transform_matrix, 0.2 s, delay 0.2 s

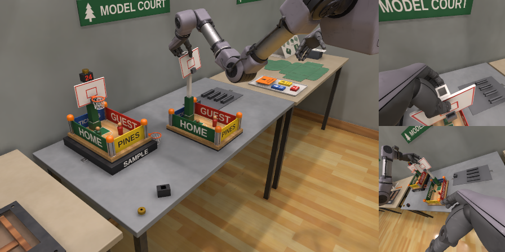R 349 -212 410, -57 67 -48, 82 38 -43, 96, tips 15 -12 123, 26 105 124, 5 106 125, -16 106 122, -40 102 103. L 662 263 380, 7 -50 -86, -93 -35 13, 30, tips 15 -24 125, 22 -69 126, 5 -69 125, -12 -43 56, -28 -40 51. Base. Camera -505 947 753, 75 -45 -49, -51 -86 1
right matrix: 0.101 0.818 -0.566 0.349 0.637 0.383 0.669 -0.212 0.764 -0.428 -0.483 0.410; gripper: 0.096; thumb: 0.015 -0.012 0.123; index: 0.026 0.105 0.124; middle: 0.005 0.106 0.125; ring: -0.016 0.106 0.122; little: -0.040 0.102 0.103
left matrix: 0.370 -0.926 0.068 0.662 -0.789 -0.352 -0.504 0.263 0.491 0.133 -0.861 0.380; gripper: 0.030; thumb: 0.015 -0.024 0.125; index: 0.022 -0.069 0.126; middle: 0.005 -0.069 0.125; ring: -0.012 -0.043 0.056; little: -0.028 -0.040 0.051
base: 0.000 0.000 0.000

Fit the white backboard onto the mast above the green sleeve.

right matrix: 0.101 0.819 -0.565 0.349 0.637 0.383 0.669 -0.213 0.764 -0.427 -0.483 0.410
left matrix: 0.356 -0.930 0.095 0.660 -0.825 -0.360 -0.436 0.257 0.440 0.077 -0.895 0.377; gripper: 0.015; thumb: 0.018 -0.042 0.120; index: 0.021 -0.059 0.123; middle: 0.005 -0.061 0.123; ring: -0.012 -0.042 0.056; little: -0.027 -0.040 0.051
